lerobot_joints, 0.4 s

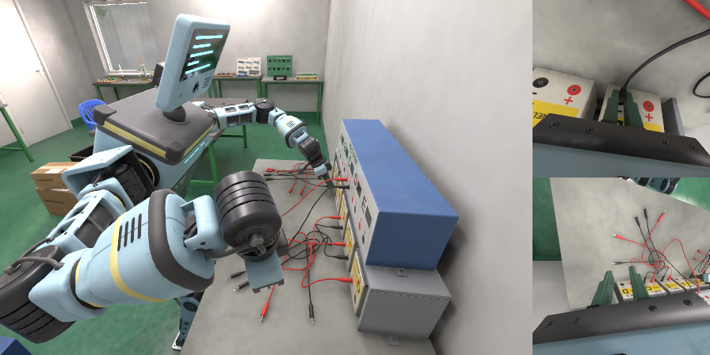R joints 133 73 -82 91 113 -103 2, 475 -429 1066, 3 34 -94, -38 88 30, 28. L joints 124 39 -113 88 67 -51 62, 671 247 843, 52 -1 -86, 0 100 -2, 11. Torso joints 378. Base. Camera 529 -728 1444, -13 85 -51, 99 14 -3
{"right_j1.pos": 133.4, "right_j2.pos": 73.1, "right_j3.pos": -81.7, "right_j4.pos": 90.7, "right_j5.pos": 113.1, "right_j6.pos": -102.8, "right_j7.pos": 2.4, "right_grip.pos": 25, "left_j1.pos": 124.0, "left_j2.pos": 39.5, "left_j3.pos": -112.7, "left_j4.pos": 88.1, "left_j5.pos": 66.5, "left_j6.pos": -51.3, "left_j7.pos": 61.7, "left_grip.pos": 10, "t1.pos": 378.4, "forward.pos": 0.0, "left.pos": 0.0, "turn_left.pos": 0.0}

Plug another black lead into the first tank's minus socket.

{"right_j1.pos": 133.4, "right_j2.pos": 73.1, "right_j3.pos": -81.7, "right_j4.pos": 90.7, "right_j5.pos": 113.1, "right_j6.pos": -102.8, "right_j7.pos": 2.4, "right_grip.pos": 25, "left_j1.pos": 123.9, "left_j2.pos": 39.8, "left_j3.pos": -112.7, "left_j4.pos": 89.0, "left_j5.pos": 64.9, "left_j6.pos": -51.0, "left_j7.pos": 63.1, "left_grip.pos": 26, "t1.pos": 378.5, "forward.pos": 0.1, "left.pos": 0.0, "turn_left.pos": 0.0}
